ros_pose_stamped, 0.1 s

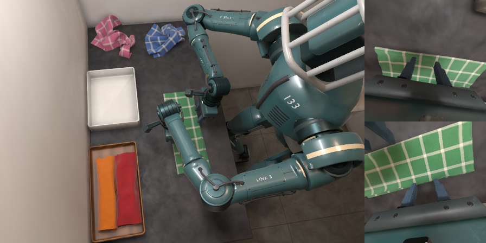R 308 -99 50, 22 0 -98, -2 -100 0, 42. L 425 -27 53, -10 0 -100, -5 -100 0, 46. Camera 511 372 1063, -12 -40 -91, -99 15 6
right_pose: {position: {x: 0.3082, y: -0.0993, z: 0.0501}, orientation: {x: 0.994, y: -0.009, z: 0.111, w: 0.001}}
right_gripper: {position: 0.0422}
left_pose: {position: {x: 0.4249, y: -0.0272, z: 0.0526}, orientation: {x: 0.999, y: -0.024, z: -0.049, w: 0.001}}
left_gripper: {position: 0.0465}

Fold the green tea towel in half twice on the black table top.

right_pose: {position: {x: 0.3090, y: -0.0891, z: 0.0471}, orientation: {x: 0.994, y: -0.005, z: 0.111, w: 0.000}}
left_pose: {position: {x: 0.4226, y: -0.0390, z: 0.0476}, orientation: {x: 0.999, y: -0.015, z: -0.049, w: 0.001}}
left_gripper: {position: 0.0435}
